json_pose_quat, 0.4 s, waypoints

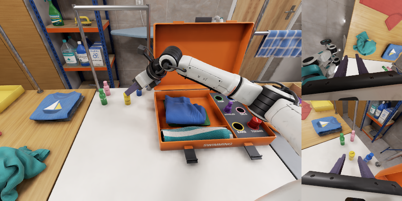R 649 -167 906, 59 35 -73, 51 -86 -1, 50. L 353 355 1022, 14 -26 -96, 99 2 14, 31. Base. Head -24 40. Camera 148 -35 1271, 70 -31 -64, -41 -91 0
{"right": {"position": [0.649, -0.167, 0.906], "rotation": [0.100, -0.897, -0.246, -0.354], "gripper": 0.050}, "left": {"position": [0.353, 0.355, 1.022], "rotation": [0.142, 0.698, 0.701, -0.042], "gripper": 0.031}, "base": [0.000, 0.000, 0.000], "head": [-0.420, 0.699]}

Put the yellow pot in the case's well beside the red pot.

{"right": {"position": [0.664, -0.160, 0.890], "rotation": [0.097, -0.899, -0.240, -0.354]}}
